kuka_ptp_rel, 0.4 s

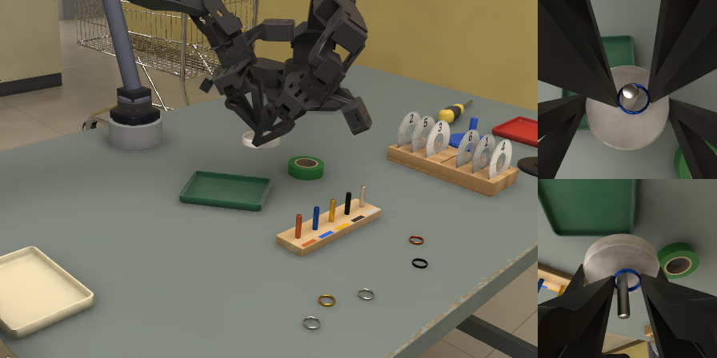R joints 70 22 86 -21 52 46, 296 6 112, 39 25 -89, -56 83 -2, 20. L joints 50 41 60 33 88 69, 308 8 93, -49 -27 -83, -41 91 -5, 59. Camera 912 -735 454, -57 71 -41, 77 64 5

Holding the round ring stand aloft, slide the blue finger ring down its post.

R: PTP_REL {A1 0.00, A2 0.31, A3 0.42, A4 -0.28, A5 -0.78, A6 0.27}
R: GRIP(10.0)
L: GRIP(48.9)
